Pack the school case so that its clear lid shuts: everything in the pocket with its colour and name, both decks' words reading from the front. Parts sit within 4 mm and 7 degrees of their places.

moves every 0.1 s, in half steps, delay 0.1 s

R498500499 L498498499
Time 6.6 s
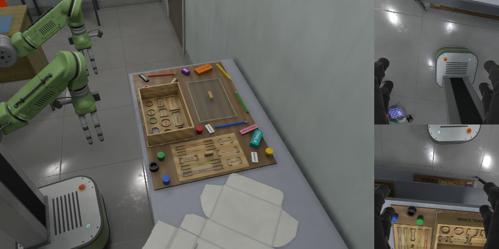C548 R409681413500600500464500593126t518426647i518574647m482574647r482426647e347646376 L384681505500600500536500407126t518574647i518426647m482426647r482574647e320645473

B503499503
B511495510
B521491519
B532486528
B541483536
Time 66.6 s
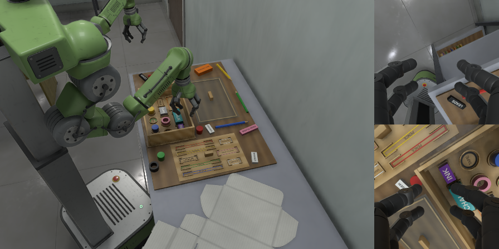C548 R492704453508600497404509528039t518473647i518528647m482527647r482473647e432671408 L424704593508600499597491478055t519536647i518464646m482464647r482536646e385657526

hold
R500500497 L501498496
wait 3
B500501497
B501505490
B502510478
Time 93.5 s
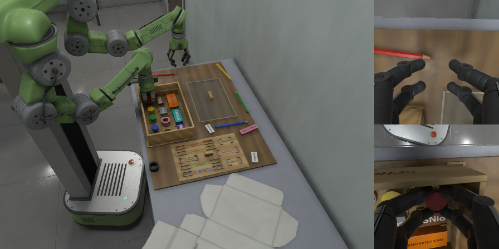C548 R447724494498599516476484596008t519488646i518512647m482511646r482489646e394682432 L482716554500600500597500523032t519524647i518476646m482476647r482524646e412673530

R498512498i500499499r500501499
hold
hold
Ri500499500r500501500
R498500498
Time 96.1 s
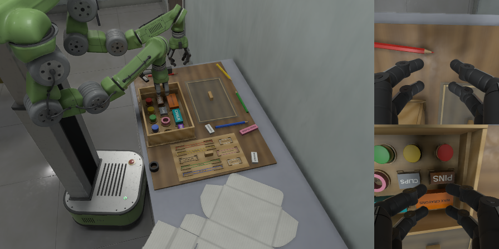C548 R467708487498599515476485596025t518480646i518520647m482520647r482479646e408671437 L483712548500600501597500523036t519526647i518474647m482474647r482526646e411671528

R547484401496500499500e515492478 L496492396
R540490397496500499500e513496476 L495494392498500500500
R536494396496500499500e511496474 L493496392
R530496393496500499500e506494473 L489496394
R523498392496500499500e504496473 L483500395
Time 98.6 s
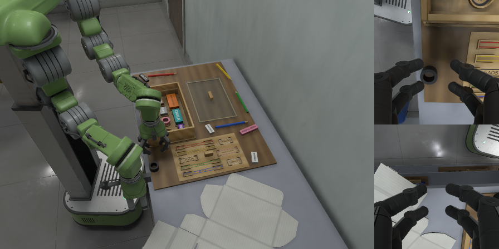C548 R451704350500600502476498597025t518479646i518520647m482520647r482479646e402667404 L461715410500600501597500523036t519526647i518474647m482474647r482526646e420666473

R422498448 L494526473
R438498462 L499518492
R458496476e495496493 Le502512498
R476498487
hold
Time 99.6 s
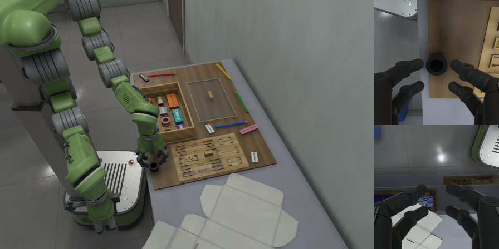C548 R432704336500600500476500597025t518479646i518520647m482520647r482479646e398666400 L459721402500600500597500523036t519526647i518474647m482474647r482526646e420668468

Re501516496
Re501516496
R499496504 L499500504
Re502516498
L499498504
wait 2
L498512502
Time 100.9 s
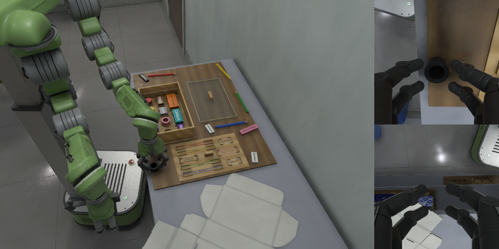C548 R432704336500600500476500597025t518479646i518520647m482520647r482479646e398667400 L459729402500600500597500523036t519526647i518474647m482474647r482526646e420671469

L498508502
hold
hold
hold
Lt500495500i500505500m500505500r500495500
hold
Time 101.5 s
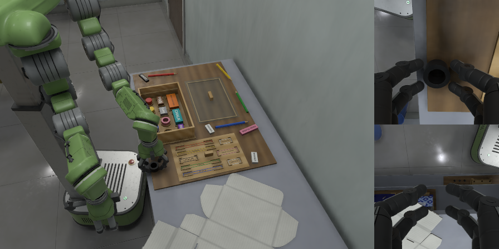C548 R432704336500600500476500597025t518479646i518520647m482520647r482479646e398667400 L459730402501600500597499524036t519526647i518474647m482474647r482526646e420671469

Lt500495500i500505500m500505500
Lt500496500i500505500m500505500r500496500
Lt500497499i500503499m500504499r500497499
Lt500494498i500509497m500509497r500491497
Lt500499500i500501500m500501500r500499500
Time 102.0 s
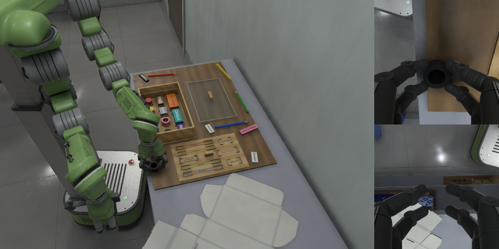C548 R432704336500600500476500597025t518479646i518520647m482520647r482479646e398667400 L459730402501600500597499524021t519519646i518481646m482481646r482520646e420671469

Lt500496499i500505499m500506499r500495499
Lt500493498i500510497m500511497r500490497
Lt500490497i500514495m500514495r500487496
L498492502t500491497i500512496m500512495
L498482502t500494498i500509497m500509497r500491497
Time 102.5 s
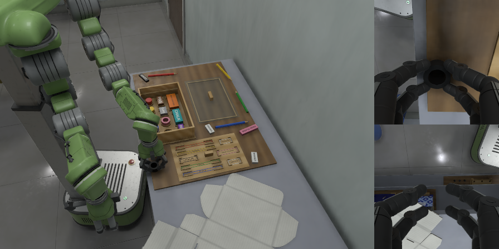C548 R432704336500600500476500597025t518479646i518520647m482520647r482479646e398667400 L459730402501600500597499524016t519516646i518484646m482484646r482517646e420671469

L499466506t499496498i500506498m500506498r500495498
L501446510t499498499i500503499m500503499r500497499
L505432522500500502500t499499499i500502499m500502499r500498499
L510428541501500504500t500497499m500503499r500497499
L514434561499500504500t500494498i500507498m500507497r500493498
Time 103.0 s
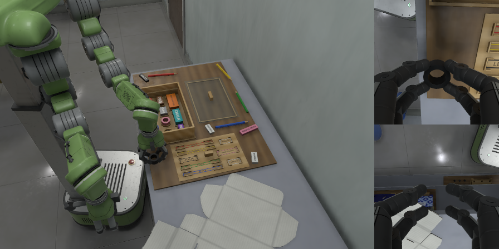C548 R432704336500600500476500597025t518479646i518520647m482520647r482479646e398667400 L461716407500600500597501524019t519518646i518483646m482483646r482518646e420667471

L521450580501500504500t500492497i500511496m500511496r500489496
L525466591501500504500t500492497i500512496m500512496r500488496
L528480597501500504500i500511496m500511496r500490496
L528492599501500504500i500510497r500491497e498494559
Re502508498 L528498599503500504500t499494498i500509497m500509497
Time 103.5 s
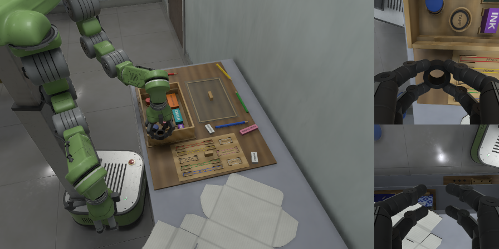C548 R432704336500600500476500597025t518479646i518520647m482520647r482479646e398667400 L468707430496600498597504524016t519517646i518484646m482484646r482517645e420666487

L525500591503500504500r500492497
L519506578i500508497m500508497
L514516555
L506534527t500495498r500493497e496516515
L501550510r500493498e495524507
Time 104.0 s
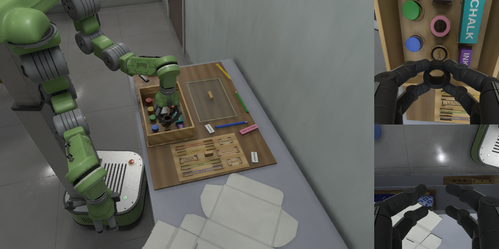C548 R432704336500600500476500597025t518479646i518520647m482520647r482479646e398668400 L473711447495600499597505524017t519517646i518484646m482484646r482517645e419668496

L499562504
L498558502t499493498m500509497r500491498
L498540502i500509497r500490497
L498520502m500510497
L498506502i500508497m500509497r500491497
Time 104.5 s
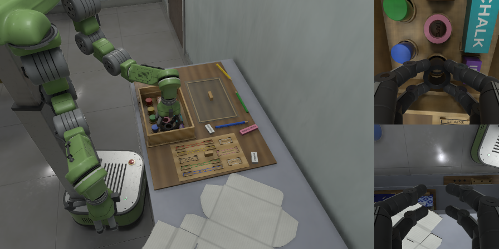C548 R432704336500600500476500597025t518479646i518520647m482520647r482479646e398668400 L473723447495600499597505524017t519517646i518484646m482484646r482517646e418675497

Lt500495498i500506498m500507498r500493498
Lt500496498i500505498m500505498r500495498
Lt500497499i500504499m500504499r500496499
L496504501t499498499i500503499m500503499r500497499
L496510499500500498500t499495499i500506498m500507498r500494498
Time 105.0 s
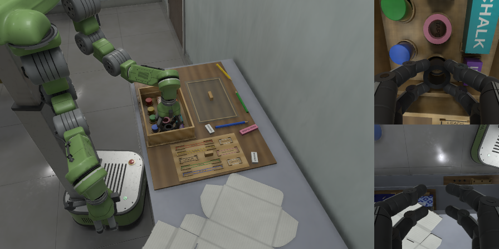C548 R432704336500600500476500597025t518479646i518520647m482520647r482479646e398668400 L473724447495600499597505524018t519517646i518483646m482483646r482517646e418675497

L496516501499500496500i500507498
L496518501r500493497
L496518503t500496498i500506498r500494498
L498512502t500497499i500504499m500504499r500497499
L498506502t500498499i500502499m500503499r500499499
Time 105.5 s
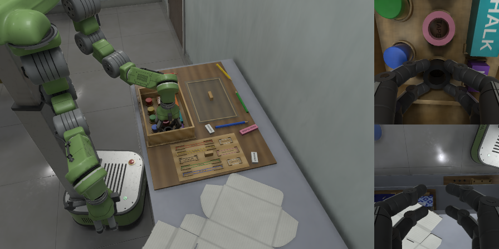C548 R432704336500600500476500597025t518479646i518520647m482520647r482479646e398668400 L472729447496600499597504524018t519517646i518483646m482483646r482517646e417678497

hold
Lr500497499
Lt499496499i500506498m500506498r500494499
Lt499494498i500509497m500509497r500491498
Rt500501500i500499500r500501500 Lt500497499i500504499m500504499r500496499
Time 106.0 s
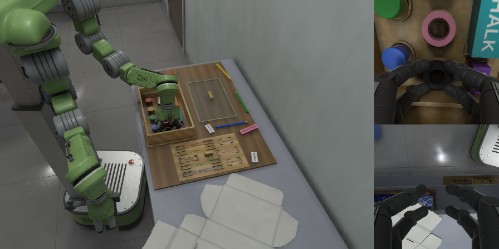C548 R432704336500600500476500597025t518479646i518520647m482520647r482479646e398668400 L472729447496600499597504524018t519517646i518483646m482483646r482517646e417678497

Lt500501500i500499500m500499500r500501500
Li500498500r500502500
Lt500502500i500498500m500498500r500503500
Lt500503500i500497500m500498500r500503500
Lt500503500i500497500m500497500r500503500
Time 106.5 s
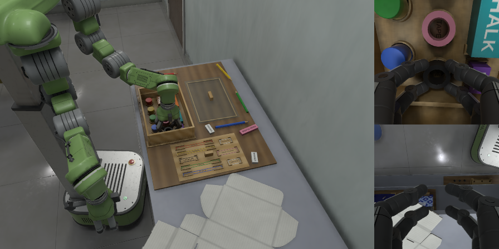C548 R432704336500600500476500597023t518480646i518520647m482520647r482480646e398668400 L472729447496600499597504524021t519519646i518481646m482481646r482520646e417678497

Lt500506500i500493500m500493500r500506500
Li500492500
Li500491501r500503501
Lt500502500i500491501
R503500504 L496496503r500501500
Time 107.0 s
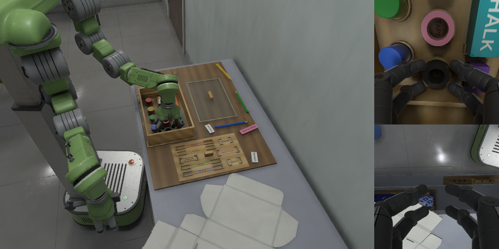C548 R432704336500600500476500597023t518480646i518520647m482520647r482480646e398668400 L473729447496600499597504524033t519525646i518476646m482475646r482525646e417678497

R511498509 L496486503i500493501
R529498518 L497468510i500494501r500501500
R549498530 L502446526i500501500
R565498544 L505440550i500504500
R576496556 L509448578
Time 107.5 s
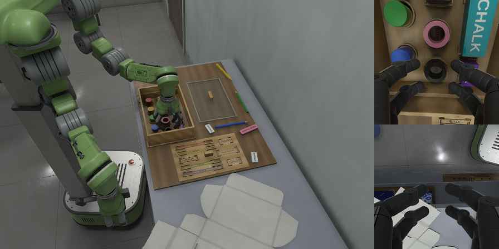C548 R441704340500600500476500597023t518480646i518520647m482520647r482480646e400669400 L473720450497600499597503524040t519526646i518470647m482474646r482526646e417675498

R578498566 L511460597i500503500
R577498572 L511470608502500500500
R573498575 L511480610
R569498575 L511486608e483498539
R569498577 L513492609502500498500e487506534
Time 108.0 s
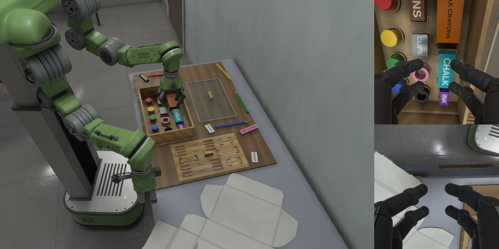C548 R462704359499600500476500597023t518480646i518520647m482520647r482480646e406669405 L476712477497600499597503524036t519526646i518474646m482474646r482526646e412670510

R569498577e515498508 L513494611e488508532
R570498579e530494516 L511496611e492504529
R567498577e532492516 L511500610e495504525
R567502577e537494517 L511500610502500500500
R569502577e539492517 L509502612
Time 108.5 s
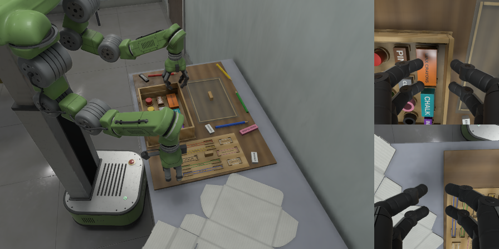C548 R481704379499600500476500597023t518480646i518520647m482520647r482480646e414668409 L480711506498600498597502524036t519526646i518474646m482474646r482526646e408672518

R567504577e541488519 L509502610504500497500e503502522
R567508577e541486521 L505502608e505506523
R567512577e545492522 L503504609
R567514575 L503506609
R567522574 L500510603
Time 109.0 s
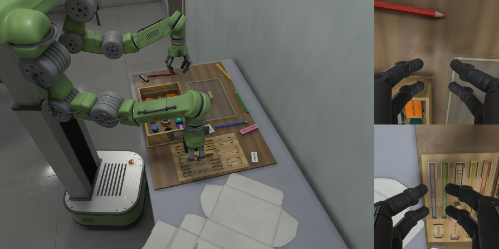C548 R502708403499600500477500597023t518480646i518520647m482520647r482480646e429665416 L482712538499600499597501524036t519526646i518474646m482474646r482526646e410672526

R564530570 L500510591502500498500
R553540559 L499514567
R539546545 L500514540
R524542527 L499510518
R510534511 L497504505
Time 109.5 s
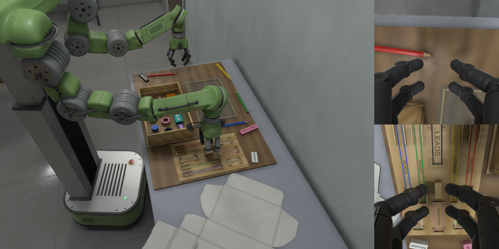C548 R515718417499600500476500597023t518480646i518520647m482520647r482480646e439669421 L483716554500600500597500524036t519526646i518474646m482474646r482526646e412673531

R502520500
R498508498
hold
R498500498
hold
hold
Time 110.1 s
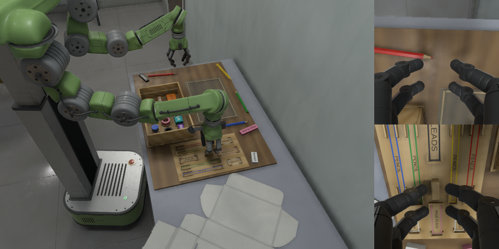C548 R516721418500600500476500597023t518480646i518520647m482520647r482480646e439670421 L482716554500600500597500524036t519526646i518474646m482474646r482526646e412673530

hold
R495498497 L497498496
hold
R497500496
hold
hold
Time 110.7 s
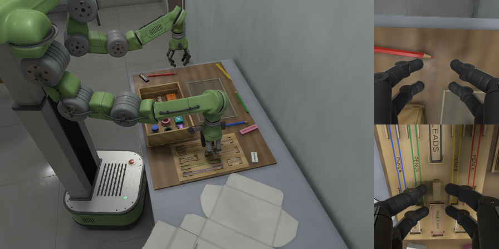C548 R515721417500600500476500597023t518480646i518520647m482520647r482480646e439671421 L482716554500600500597500524036t519526646i518474646m482474646r482526646e412673530

R498512502
R498526502
R498532500498502500500
R498530500
R498524500500500498500
